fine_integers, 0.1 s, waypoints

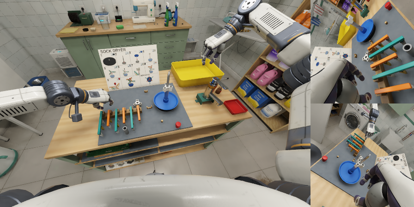R 616 -292 312, 0 0 -100, -17 99 0, 15, tips 15 26 124, 15 68 126, 7 44 74, -10 40 66, -22 39 59. L 481 254 143, 26 14 -96, -49 87 0, 18, tips 15 -24 124, 15 -70 125, 7 -43 74, -10 -40 66, -21 -39 60. Camera 126 -3 594, 63 -2 -78, -4 -100 0
61628,-29201,31199,2628,-31283,-40,1477,1461,2602,12430,1541,6758,12574,668,4399,7401,-974,4011,6605,-2171,3941,5933,48054,25363,14346,-7173,27593,1011,1809,1531,-2350,12432,1533,-7013,12542,666,-4306,7369,-961,-4004,6564,-2115,-3917,5973

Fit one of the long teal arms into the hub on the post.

61656,-29171,31160,2571,-31273,-90,1519,1477,2608,12432,1546,6757,12488,649,4329,7438,-979,4005,6551,-2157,3942,5941,47087,29902,13208,-3025,27265,533,1706,1517,-2404,12442,1530,-6989,12491,661,-4326,7301,-966,-4003,6551,-2090,-3919,5976
